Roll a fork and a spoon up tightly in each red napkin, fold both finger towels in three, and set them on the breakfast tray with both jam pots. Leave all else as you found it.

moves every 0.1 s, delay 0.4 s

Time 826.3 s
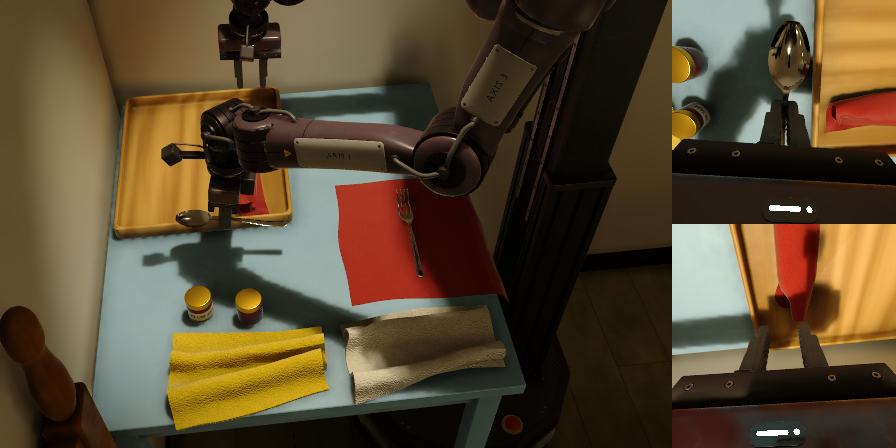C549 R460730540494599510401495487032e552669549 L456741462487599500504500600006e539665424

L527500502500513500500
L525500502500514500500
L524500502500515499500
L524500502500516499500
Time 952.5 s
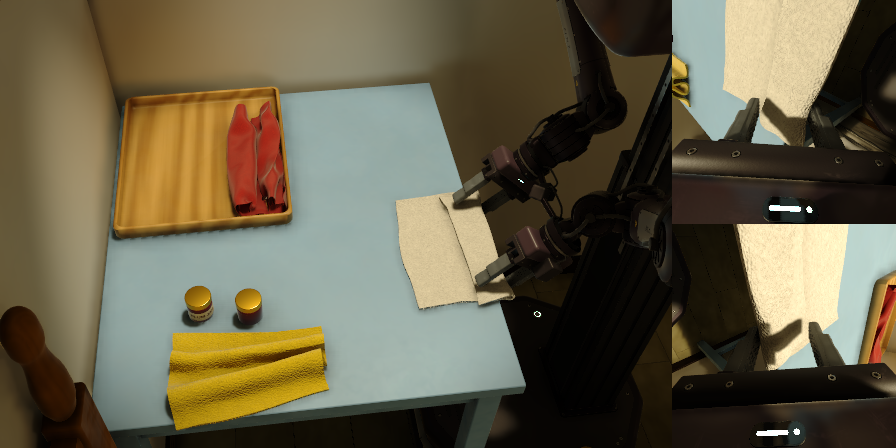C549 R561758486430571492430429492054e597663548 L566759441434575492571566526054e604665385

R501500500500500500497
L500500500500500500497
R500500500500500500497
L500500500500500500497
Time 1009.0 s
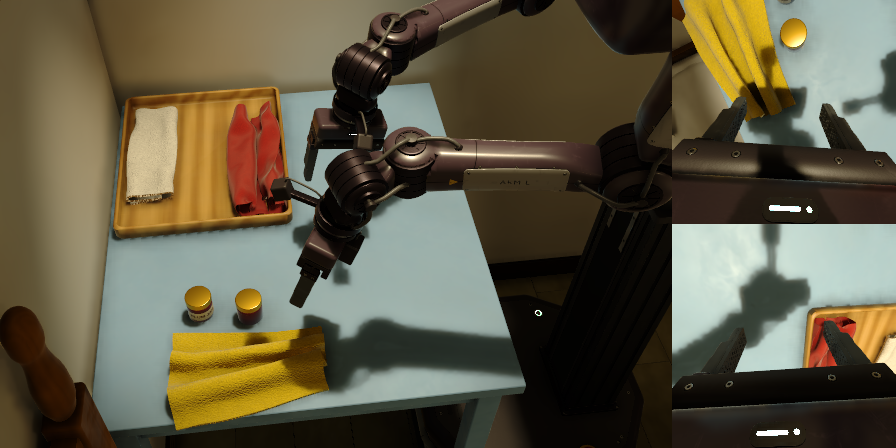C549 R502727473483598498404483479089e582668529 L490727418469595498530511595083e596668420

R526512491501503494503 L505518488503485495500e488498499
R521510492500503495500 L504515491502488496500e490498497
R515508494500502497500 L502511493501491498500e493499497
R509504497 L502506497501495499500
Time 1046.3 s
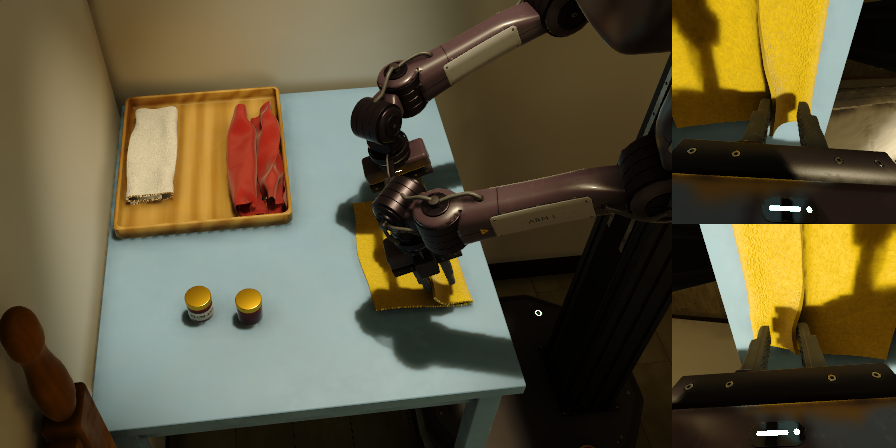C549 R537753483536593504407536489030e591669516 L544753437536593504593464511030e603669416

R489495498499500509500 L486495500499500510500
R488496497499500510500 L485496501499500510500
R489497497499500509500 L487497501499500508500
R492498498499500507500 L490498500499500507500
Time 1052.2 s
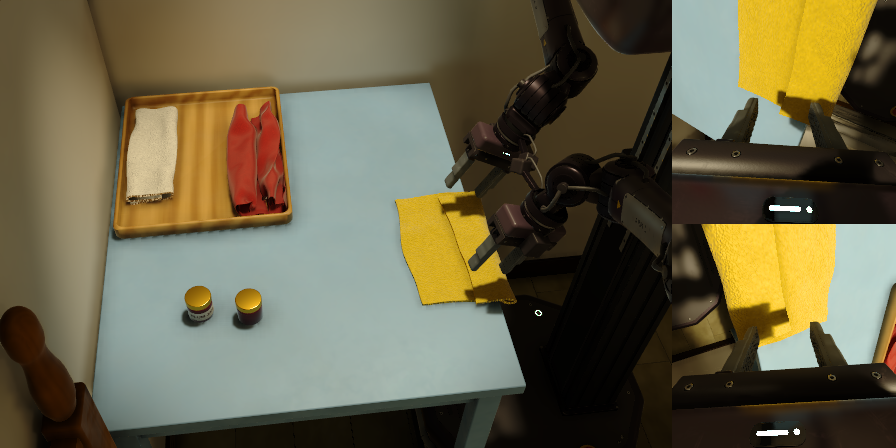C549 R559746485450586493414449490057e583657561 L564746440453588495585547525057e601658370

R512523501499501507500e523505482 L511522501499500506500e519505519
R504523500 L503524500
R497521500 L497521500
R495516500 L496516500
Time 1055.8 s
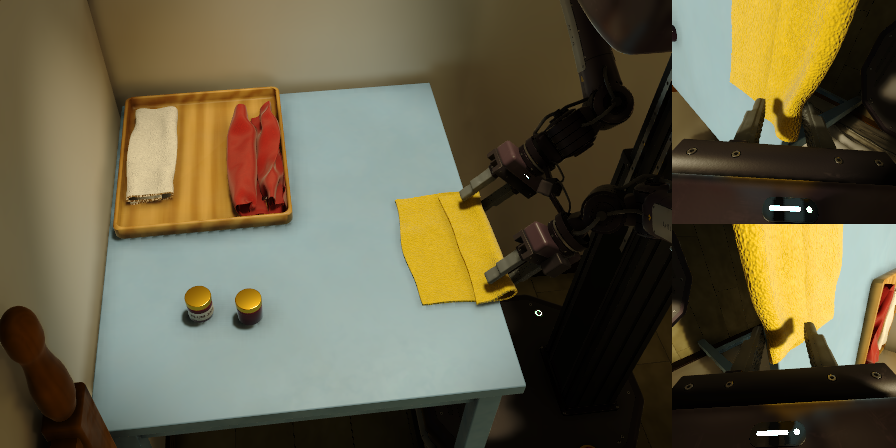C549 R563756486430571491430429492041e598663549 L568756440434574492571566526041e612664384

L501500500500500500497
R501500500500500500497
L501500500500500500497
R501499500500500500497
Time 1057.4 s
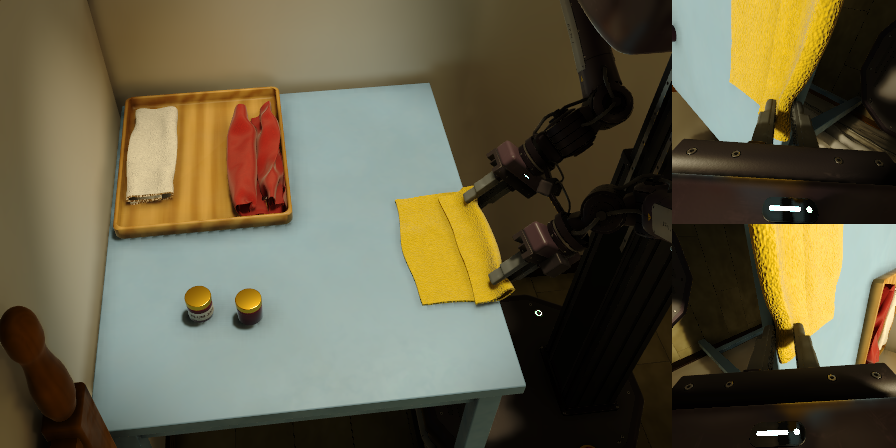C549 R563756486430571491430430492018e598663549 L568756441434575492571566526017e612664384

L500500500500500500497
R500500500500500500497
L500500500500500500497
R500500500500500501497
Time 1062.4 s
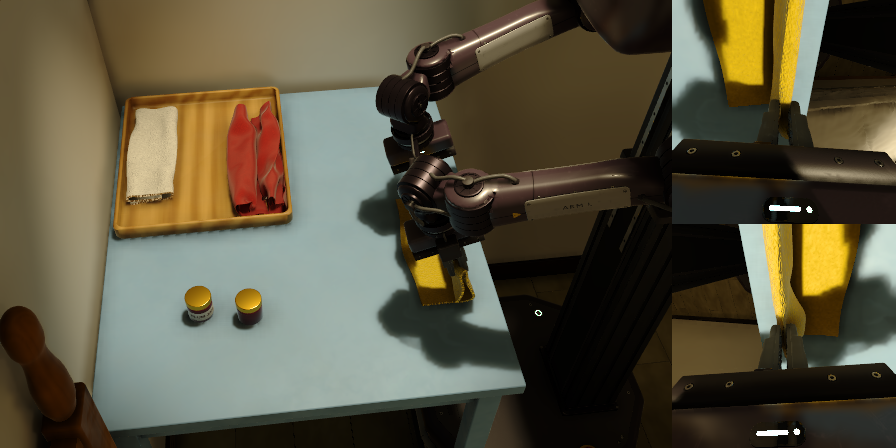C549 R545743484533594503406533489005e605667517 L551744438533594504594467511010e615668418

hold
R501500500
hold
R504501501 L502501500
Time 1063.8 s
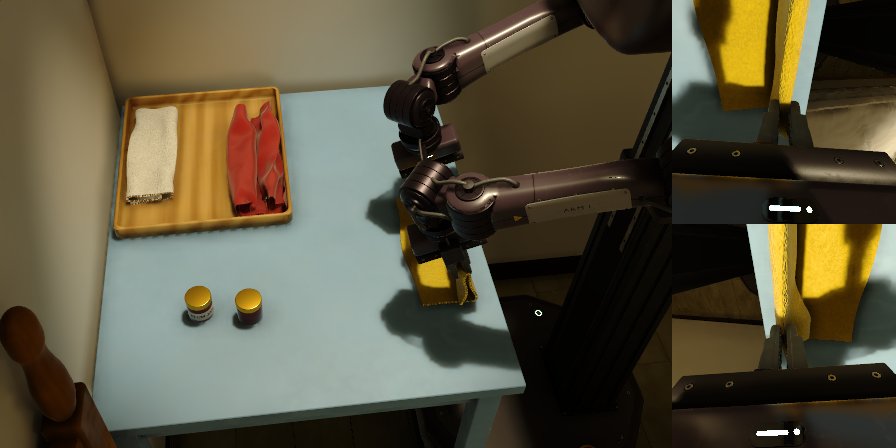C549 R549746485534594504407534489005e606667518 L552747438534594504593466511010e615668417

R489503499 L493504499
R489504499500500499500 L493504499
R490505499 L493505499
R491506499 L494506499
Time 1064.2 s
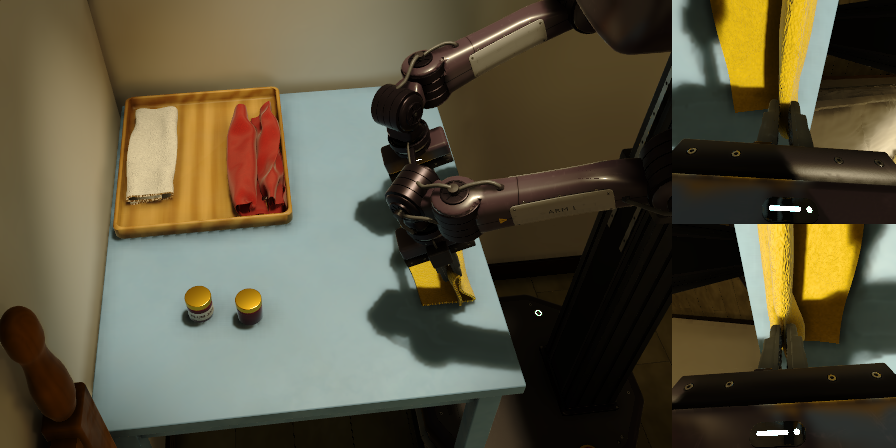C549 R544748484536593504407536489005e602668516 L548748438536593504592463511010e610668418

R493508500 L494506499
R493508499 L495507499
R493508499 L496507499
R495507500 L498506500
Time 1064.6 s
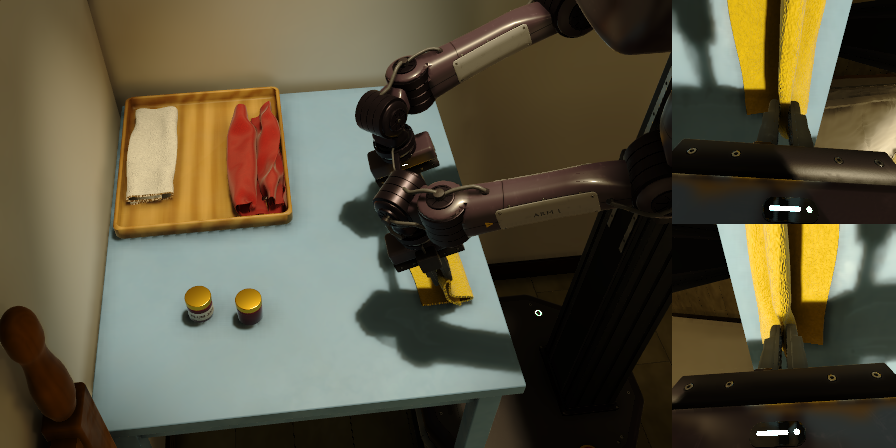C549 R539750483537593504408538489005e595669515 L544751438537593504592462511010e605669417

R497505500 L498504500
R500503500
hold
hold
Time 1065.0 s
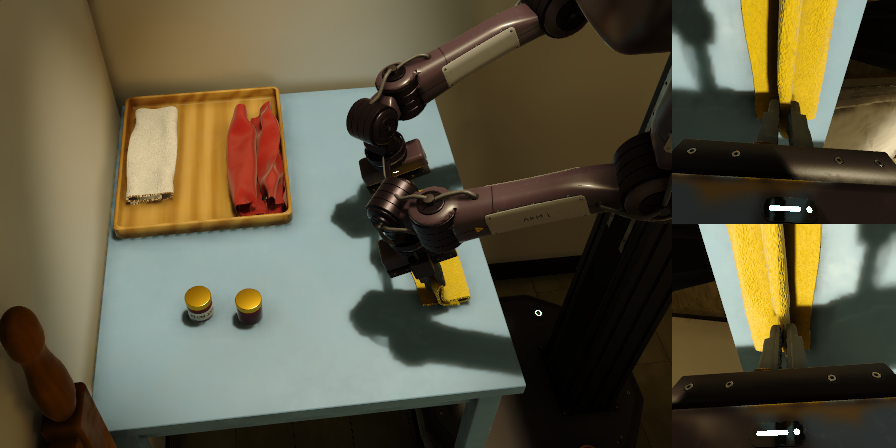C549 R535754483537593504408537489005e590669515 L542754437537593504592462511010e602669416

R502500501500500500525 L501500500500500500520
hold
hold
hold
R501500500
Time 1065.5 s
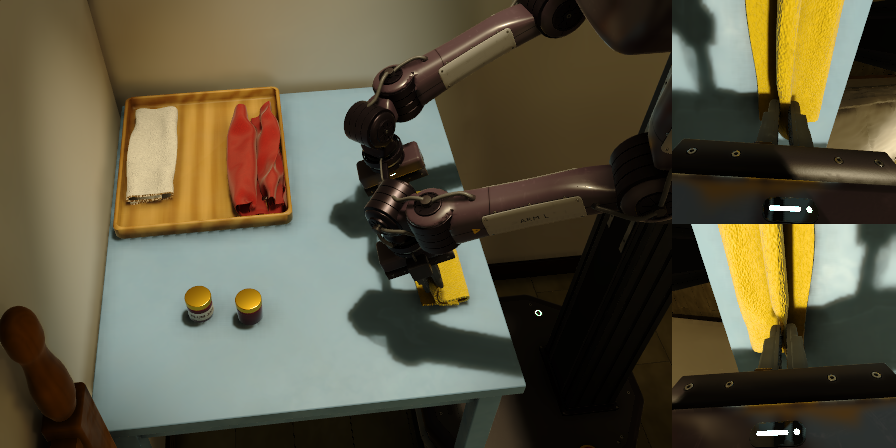C549 R535755483537593504408537489005e589669515 L542755437537593504592463511010e600669416

hold
hold
hold
R499498499500500500514 L499498500500500500515
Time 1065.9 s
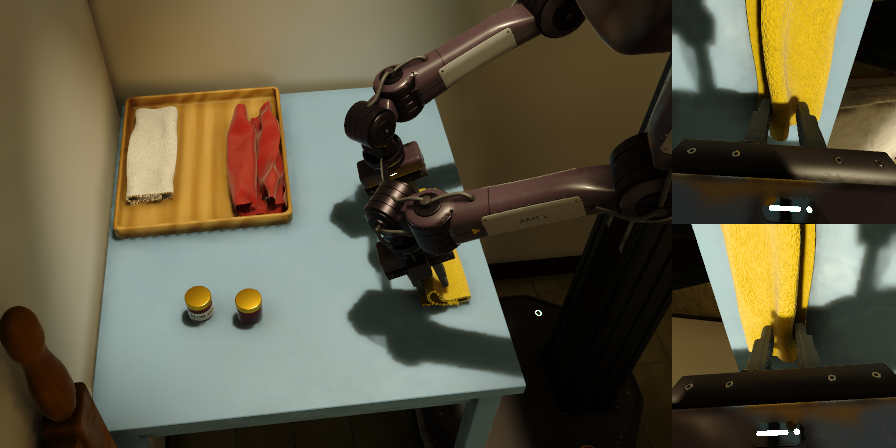C549 R535755483537593504408537489030e589669515 L542755437537593504592462511030e600669416

R496495499500500501523 L496495499500500501524
R494493500500500503500 L493493499500500503500
R493491500500500505523 L492491499499500506500
R492491499499500508500 L491490499499500508500
R492491498498500510497 L490491499499500509500
R491492497499500510500 L489492501499500510497
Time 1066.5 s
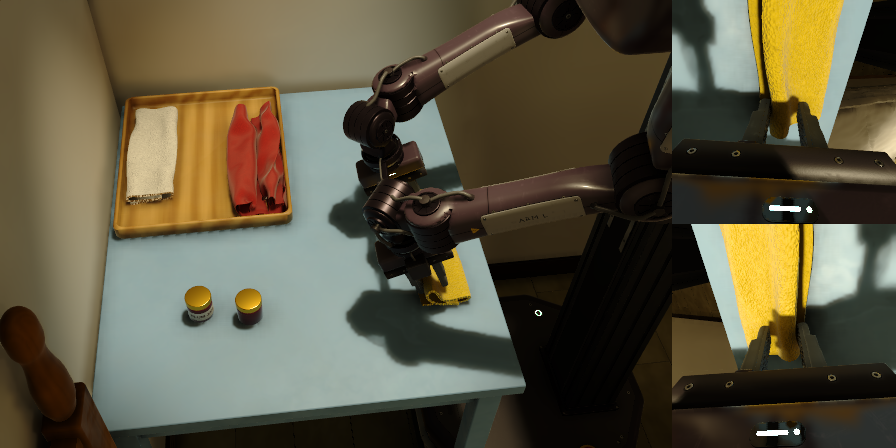C549 R534755483537593504408537489030e588669515 L541754437537593504592463511030e600669416

R490493495499500509500 L488494501499500510500
R491495495499500508497 L489496502500500508500
R494497496499500506500 L492497501500500505500
R497499498499500503497 L496498501500500503497
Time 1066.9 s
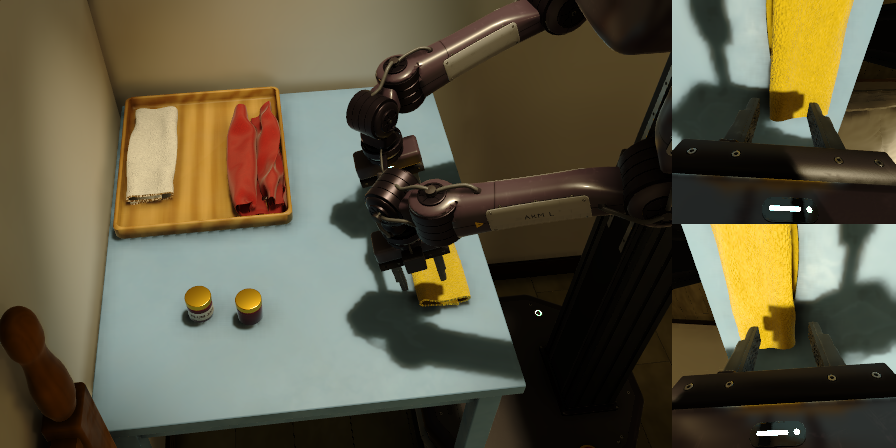C549 R530751482526596503404526489054e591669518 L536750437526596503596473511054e603669414

hold
R501499500500500500497 L501500500500500500497
hold
R501500500500500500497 L501499500500500500497
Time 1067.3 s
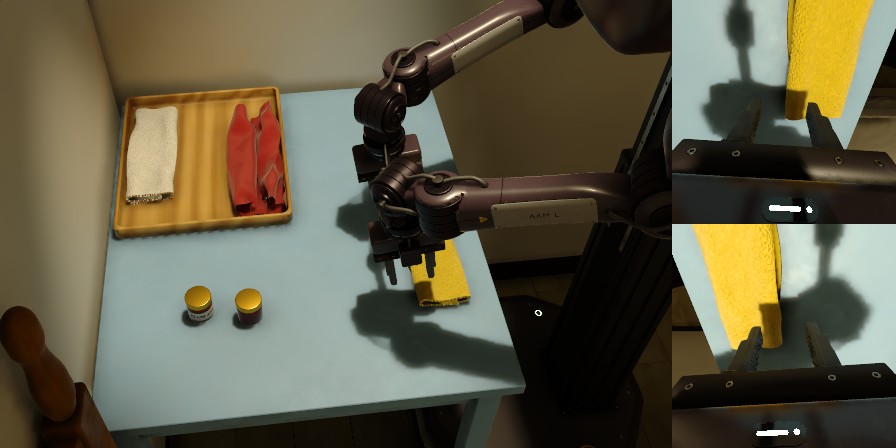C549 R526748480515599502402515488049e592669523 L531748437515599502598485511051e604669409

hold
hold
R501499500
hold
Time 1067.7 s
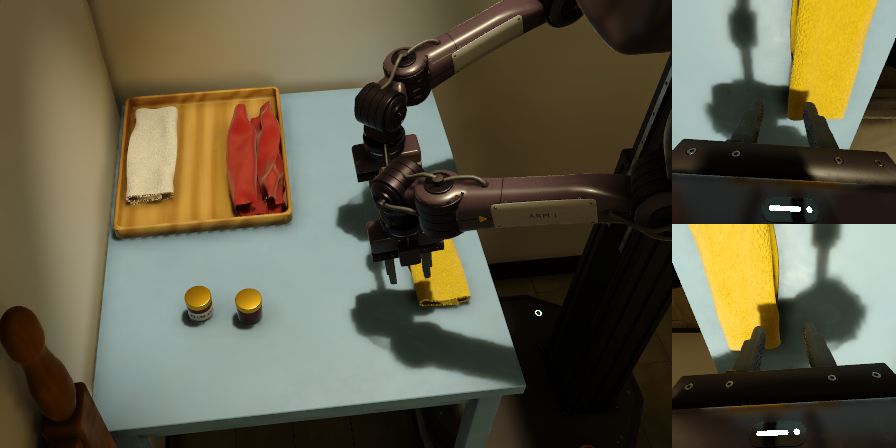C549 R526748480514599501402514488043e592669523 L531748437514599502598486511045e604669409

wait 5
R498501494500500503497 L496501506499500502497
R494503489500500505500 L491502512499500504500
R491506487499500506500 L489505515499500506500
R491510487499500507500 L488509514500500507500
R493516492499500507497 L491516509500500507500
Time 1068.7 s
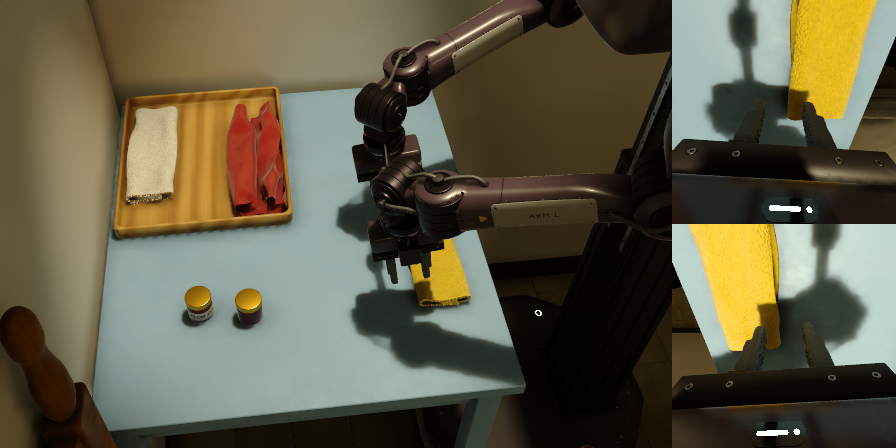C549 R526748480514599501402514488040e592669523 L531748437514599502598486511042e604669409

R496519497499500506500 L494519503500500506497
R499517500499500503496 L498518500500500504500
R501513500 L500514500500500502497
R501508500 L501509499
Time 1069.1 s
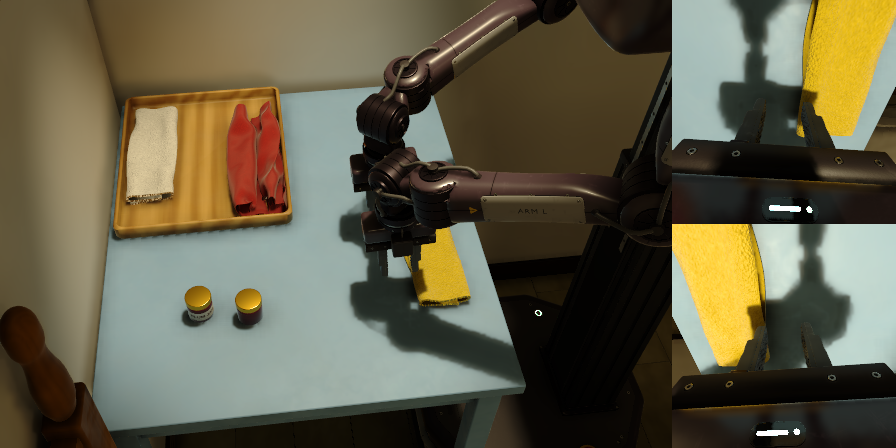C549 R523751475507600501401507488037e587669526 L527750443508600500599492512040e600669406

R501504500 L501504500
L501501500
hold
hold
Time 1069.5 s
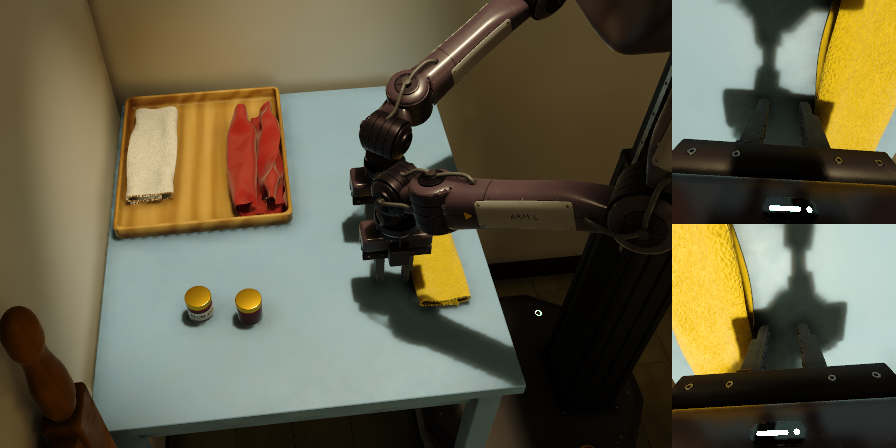C549 R521758474501600500401501488030e584669527 L525758444501600500599499512033e596669403

R504499500 L504500501500500500497
R508499501 L508500501
R511500501 L512499501
R513499501 L514499501
R515499502 L515499502
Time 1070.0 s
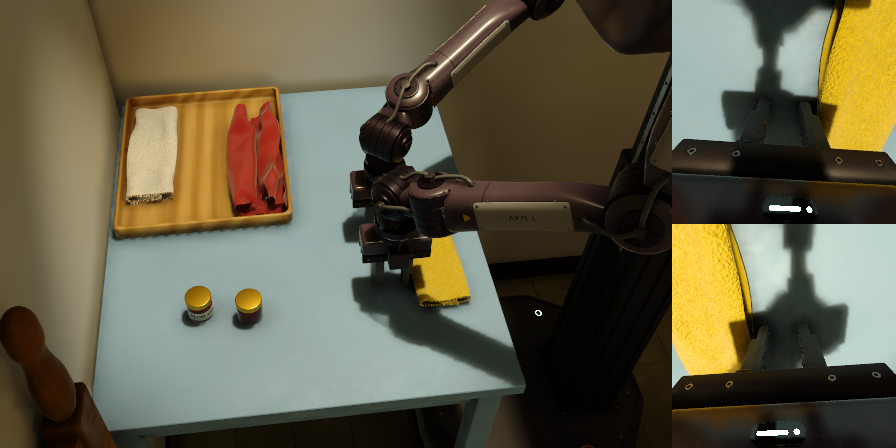C549 R521760474501600500401500488030e584669527 L524760444500600500599500512033e596669403

R516500503 L515500502
R515500502 L515500502
R515500501 L515500502
R515500502 L515499502
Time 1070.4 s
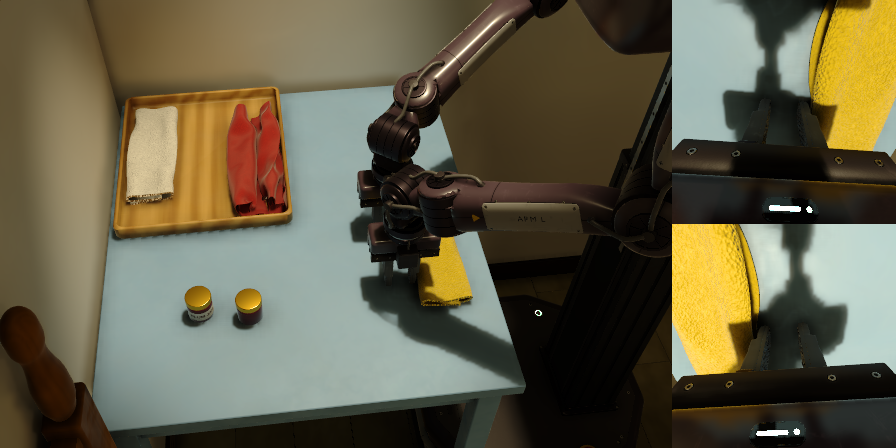C549 R524760474501600499401500488030e586669529 L528760444500600500599500512030e599669402

R515499502 L515499501
R516499502 L516500501
R516500502 L515500502
R515500502 L515500502
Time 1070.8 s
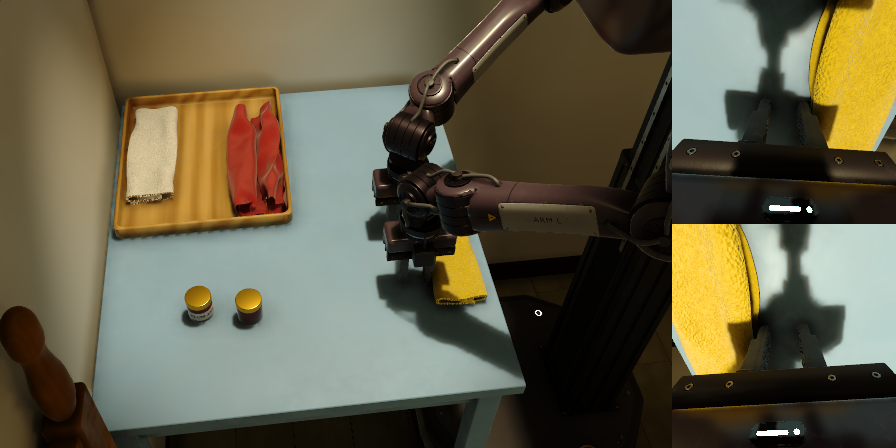C549 R532760475500600500401500488030e590668532 L535760445500600500599500512030e603668400

R513499501 L514499502
R512500501 L512499502
R509500501 L509500501
hold
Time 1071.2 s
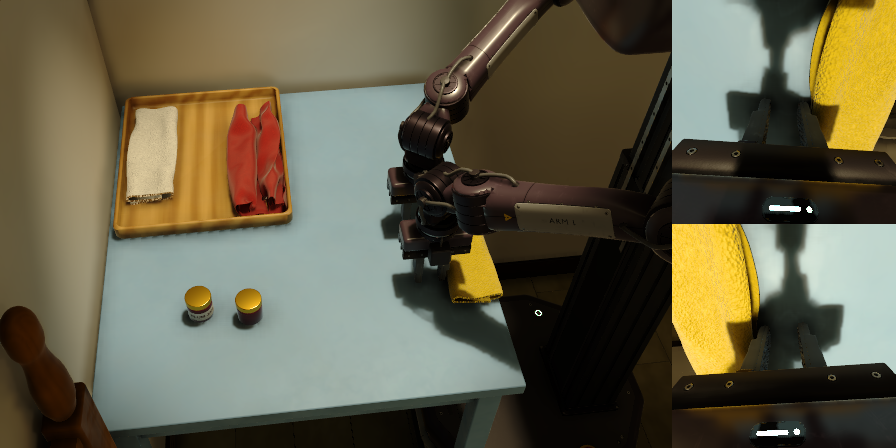C549 R538760476501600500401500488030e594668536 L542760446501600500599499512030e607668397

R502500500 L502500500
hold
hold
R499494500500500501500 L498493500500500501500
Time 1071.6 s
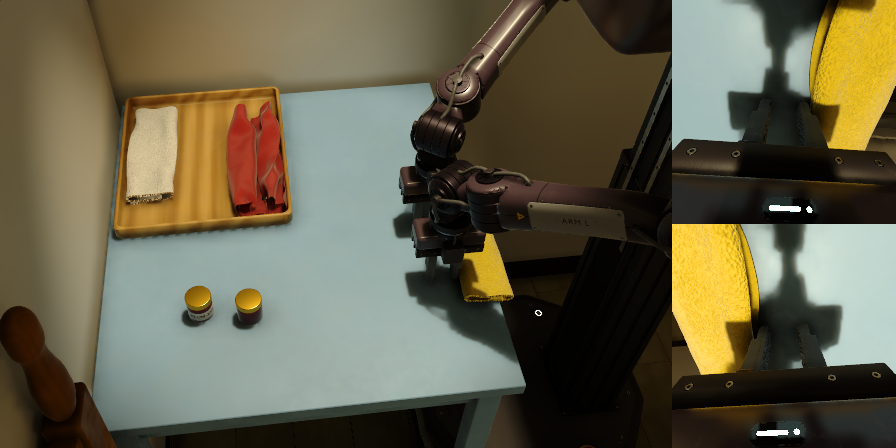C549 R543760476500600500401500488030e596667538 L546760447500600500599500512030e610667395

R497487500500500503500 L497487499500500503503
R500481501500500506500 L500481499499500506503
R504477501499500509506 L505477500498500508507
R510479501498501511500 L511479501499499511500
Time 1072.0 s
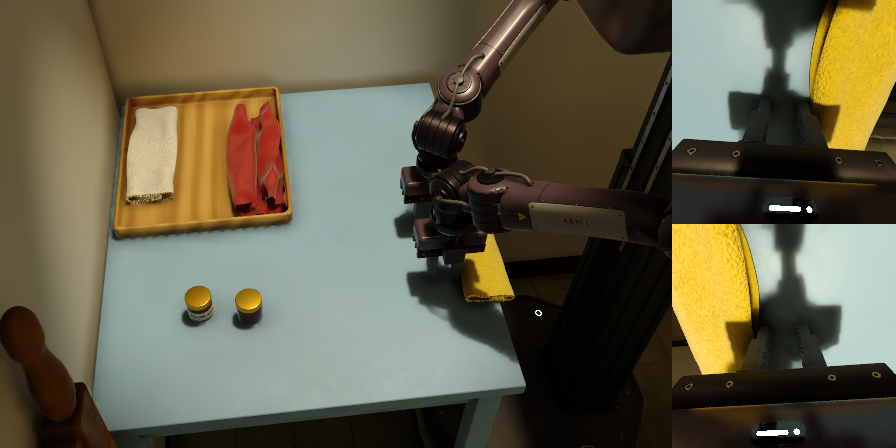C549 R543760476500600500401500488030e596667538 L547760447500600500599500512030e610667395

R515484501498502513514 L516484501499498514514
R520489502498504514500 L520489499499496515500
R522492504497506514516 L522492495500494515511
R523494506496506514500e479493511 L524494492501494514500
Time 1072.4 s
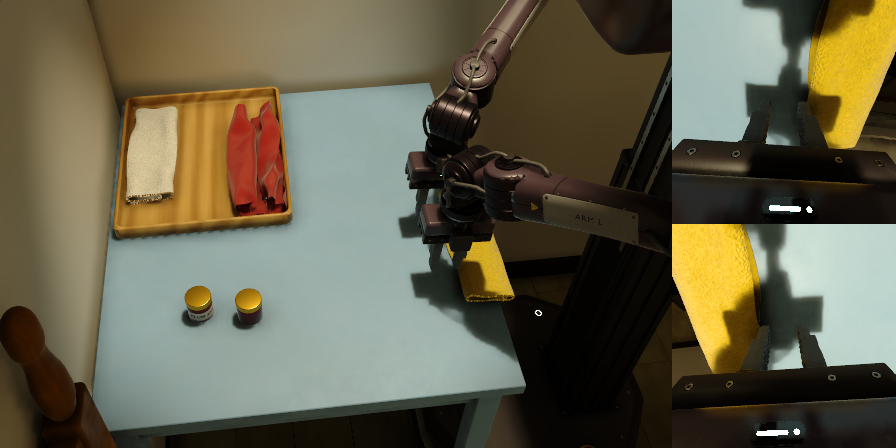C549 R543751477490599498401490489030e596665546 L547751446490600499599510512036e612666389

R523495509496506514510e487498501 L526495490501494514510
R524495510496506514500e494503495 L527496488500494514500
R522495510496506513500e501505491 L525496488500495513500
R514497506498504509500e499505492 L515497493500497509500
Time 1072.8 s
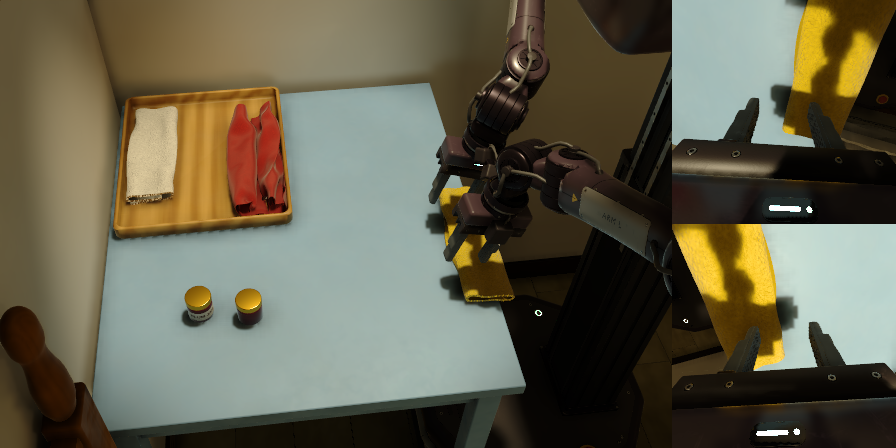C549 R552747478469595496405469496055e586659559 L555746445469595497593531518055e603659373

Re491502494 L506499498
R500500500e485500496
R505501500500500503500e497503493 L505501501500499503500
R514503502498501509500e517508489 L514502501499499509500e516509515
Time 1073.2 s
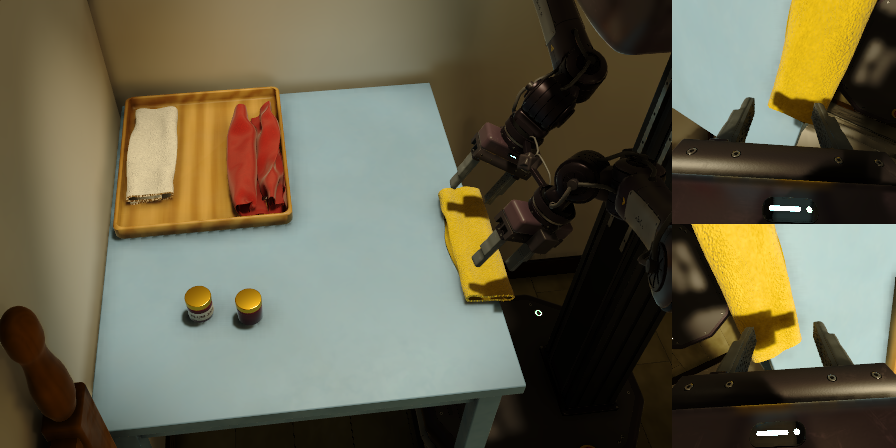C549 R561745482451587493413452506065e583659558 L566745441451587495584548526065e598658371

R521508504498501512500e526510485 L520507501499500513500e528511520
R520515503499500512500 L521515501499500513500e533509522
R512522501499500509500 L513522501499499508500e528506520
R503524500e513504488 L504525500499500503500e519504515
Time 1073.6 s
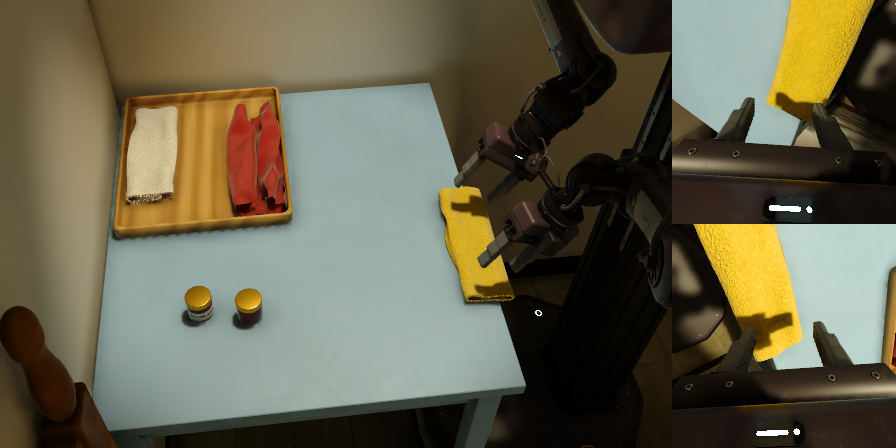C549 R563745482447584493415447507065e580660555 L567745440447585494581552527065e599659373

R498522500 L498523499e510503510
R497519500 L496518500
R497512500 L497511500
L500505500
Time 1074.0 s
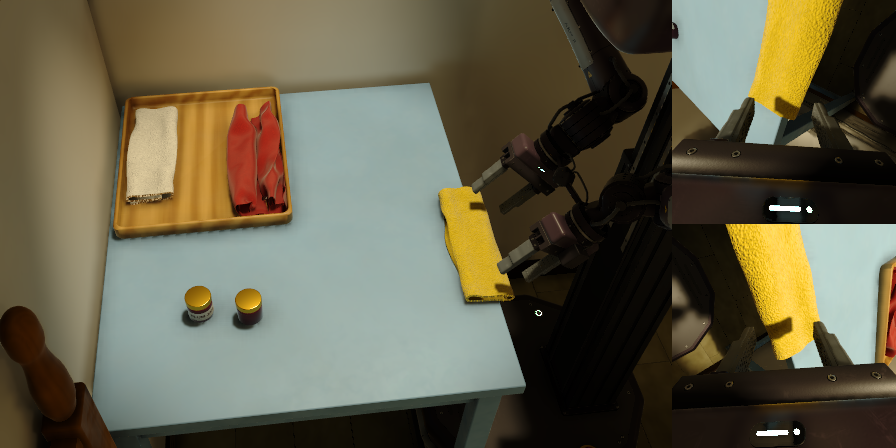C549 R570751483435575492424435509065e589664548 L574751441435576493572564526065e611663382

R501500500 L501501500
hold
hold
R500500500
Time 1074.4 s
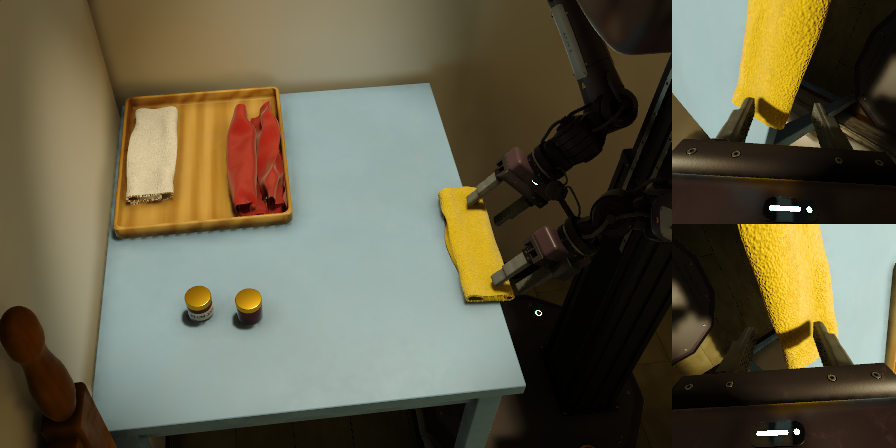C549 R568759483435575492424435509065e592665545 L573759441435575493572565526065e613664385

hold
R499500500 L499500500
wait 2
R500500500500500500506 L500500500500500500506
R498501500 L498500500
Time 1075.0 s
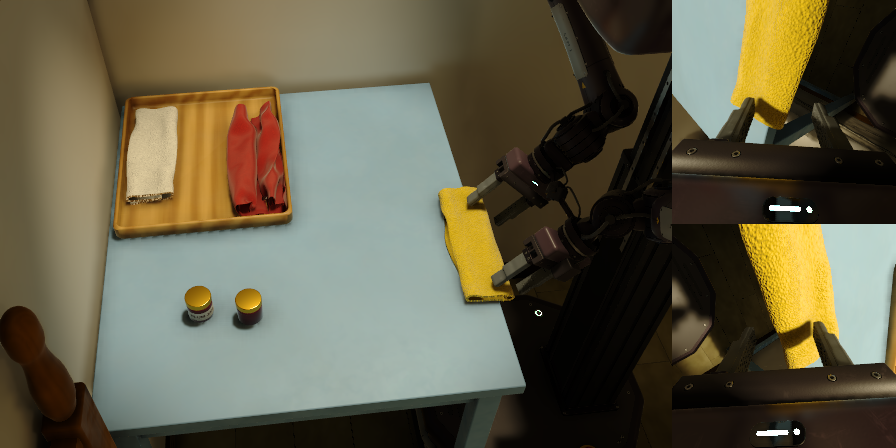C549 R568759483435575492424435509065e592665546 L573759441435576493572565526065e613664385

R494501500500500500510 L495501499500500500509
R491501499 L492502499
R489502499 L489502498
R486502499 L486501498
R485502499 L486501498
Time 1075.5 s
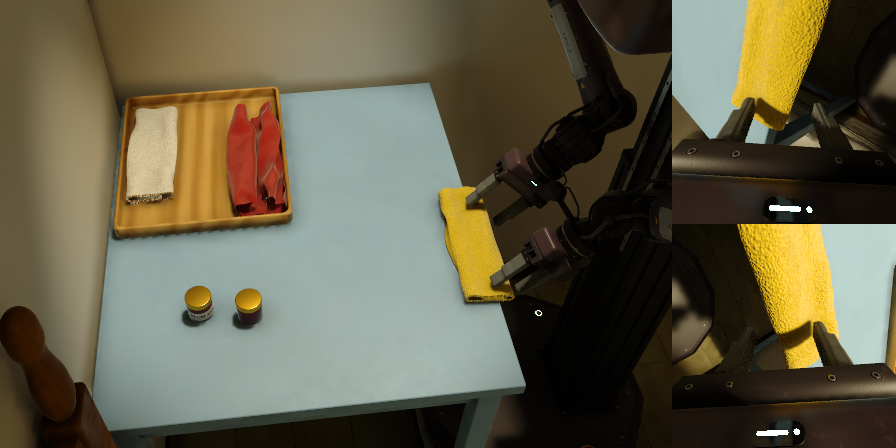C549 R568760483435575492424435509067e591665545 L572760441435576493572565526065e613664385

R489501498 L488501499
R493499499500500500497 L492499500500500500497
R499494499 L499494500
R505489499 L505490501
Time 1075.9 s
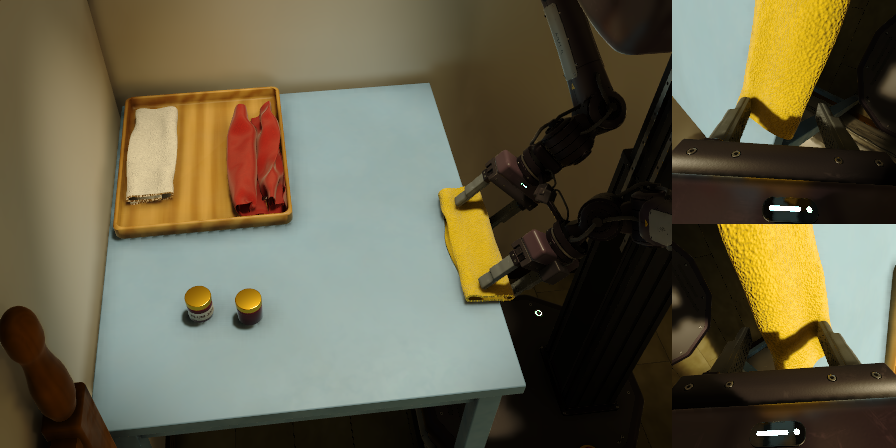C549 R564761483435575492424435509075e589665546 L569760440435576493572564526074e611664385

R509489499 L508490502500500500497
R508492499 L508492503
R505495500500500500497 L506495503500500500497
R502498499 L502497502
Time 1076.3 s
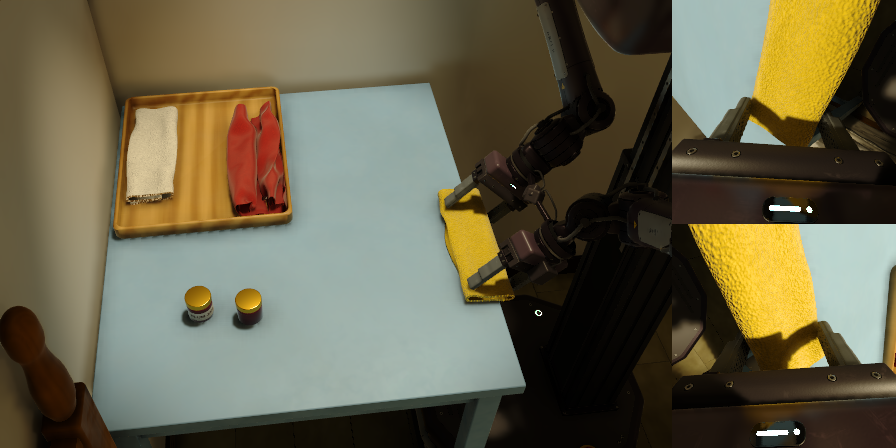C549 R559760482435575492424436509075e588665547 L564760440435576493572564526071e610664384

R501499499500500500497 L500499501500500500497
hold
R500500500500500500497 L500500500500500501497
hold
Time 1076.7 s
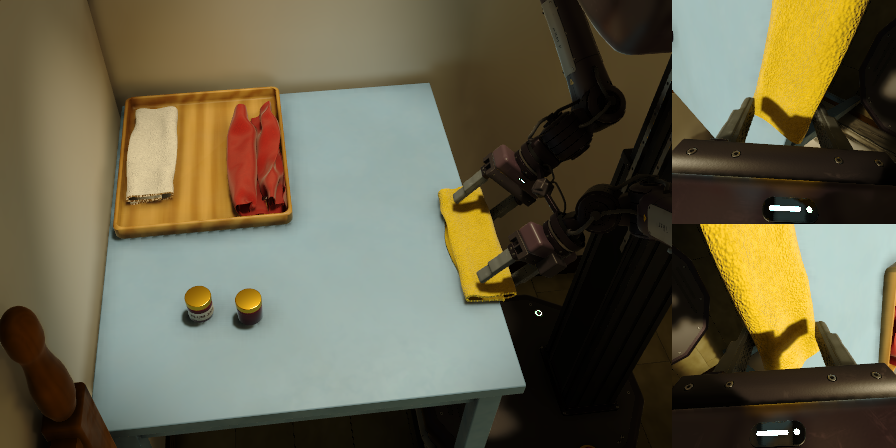C549 R562756482435576492424436509069e588665548 L567756440435576493572564526065e611664383

R500500501500500501497 L501499500500500500497
hold
R501499500500500500497 L500500500500500500497
hold
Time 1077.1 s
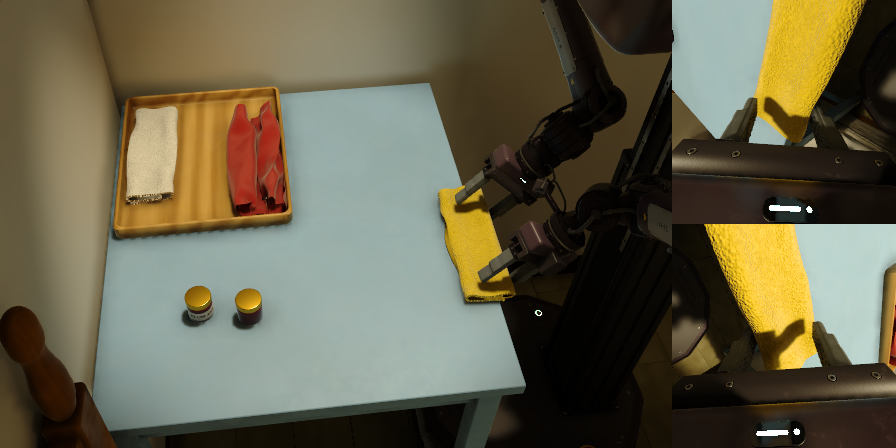C549 R562756481435576492424436509063e589665547 L567756441435576493572564526059e611664383

R500500500500500500497 L500500500500500500497
hold
R501500500500500500497 L501499500500500500497
hold
